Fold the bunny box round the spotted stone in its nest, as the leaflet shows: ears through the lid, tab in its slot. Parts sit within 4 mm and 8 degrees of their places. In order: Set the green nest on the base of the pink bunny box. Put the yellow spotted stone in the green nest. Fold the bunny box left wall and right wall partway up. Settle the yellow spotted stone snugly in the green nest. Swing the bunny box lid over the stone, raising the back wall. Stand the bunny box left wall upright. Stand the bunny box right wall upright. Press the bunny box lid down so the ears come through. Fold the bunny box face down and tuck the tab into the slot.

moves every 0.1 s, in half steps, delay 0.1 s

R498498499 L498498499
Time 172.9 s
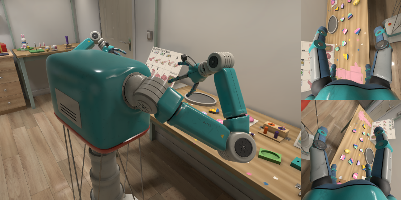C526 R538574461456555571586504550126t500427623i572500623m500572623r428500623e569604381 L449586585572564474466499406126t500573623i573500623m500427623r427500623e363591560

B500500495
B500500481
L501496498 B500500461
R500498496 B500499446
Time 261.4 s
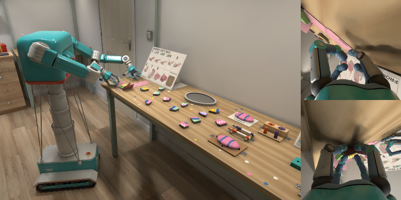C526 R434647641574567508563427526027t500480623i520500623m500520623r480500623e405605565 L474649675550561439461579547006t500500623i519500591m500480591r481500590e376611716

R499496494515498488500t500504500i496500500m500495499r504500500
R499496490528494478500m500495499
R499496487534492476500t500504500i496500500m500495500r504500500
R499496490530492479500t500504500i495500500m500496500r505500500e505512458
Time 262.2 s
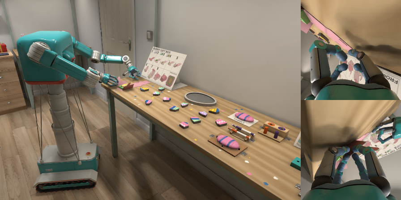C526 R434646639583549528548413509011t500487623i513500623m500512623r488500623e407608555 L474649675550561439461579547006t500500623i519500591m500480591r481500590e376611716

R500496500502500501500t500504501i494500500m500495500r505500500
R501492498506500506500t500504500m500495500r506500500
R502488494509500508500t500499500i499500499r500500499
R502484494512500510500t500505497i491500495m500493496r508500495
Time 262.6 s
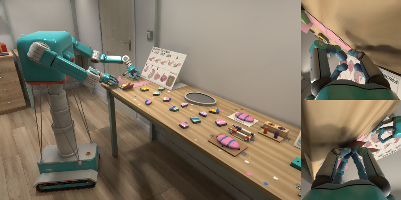C526 R434646639582550529550414507005t500491624i510500625m500509624r491500625e407608554 L474649675550561439461579547006t500500623i519500591m500480591r481500590e376611716

R503482495514500511500t500510494i484500490m500486491r515500490
R503482495514500511500t500513492i480500487m500482487r519500488
R502484497512500507500i481500488m500483488
R500486496508500505500i482500489
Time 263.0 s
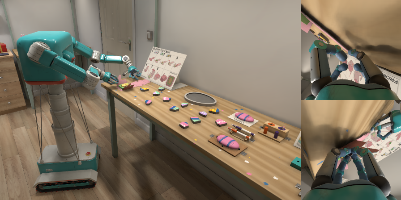C526 R435643637577554534557418498001t500492622i508500623m500507623r493500623e408609549 L474649675550561439461579547006t500500623i519500591m500480591r481500590e376611716

hold
hold
hold
L504502493
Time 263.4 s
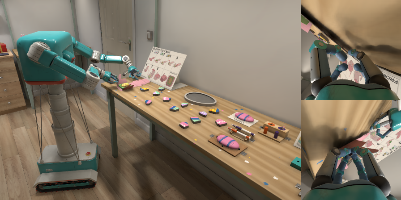C526 R435642637576554535559419496001t500492622i508500623m500507622r493500623e408609547 L474649675550561439461579547006t500500623i519500591m500480591r481500590e376611716

L510504485
L515504476
L517502473501500498500
L515492476503492492500
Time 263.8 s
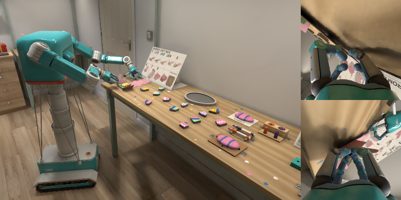C526 R435642637576554535559419496001t500492622i508500623m500507622r493500623e408609548 L477650672550561439461579547006t500500623i519500591m500480591r481500590e378611713

L508478479503486481500
R496500502497500498500 L495456482503484462500
R496504502494500494500 L481438481504488446500
R495508504489500491500 L469430478503500436500
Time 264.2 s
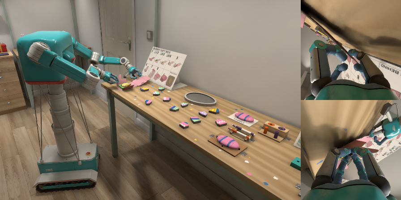C526 R435642637577554534558418498001t500492622i508500623m500507622r493500623e408609548 L478644667567551446474585546006t500500623i519500591m500480591r481500590e374614714

R494512506488500490500 L466434476506512435500
R494510506488500490500 L467448477510518443500
R495510504488500490500 L472458477514522448500t500499500
R497506501497500498500e499496509 L472466477520524449500
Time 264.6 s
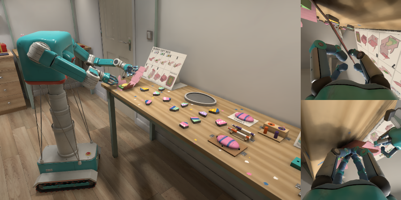C526 R434645638581550530551414505001t500492622i508500623m500507622r493500623e407609552 L472631663578521441517584552007t500501623i519500591m500480591r481500590e363621718

R501500498509500508500 L473470476530524445500
R504496493522500518500 L471472475535524444500
R507494488532500525500 L471476475535524444500
R510494485538500529500 L471478475538526444500
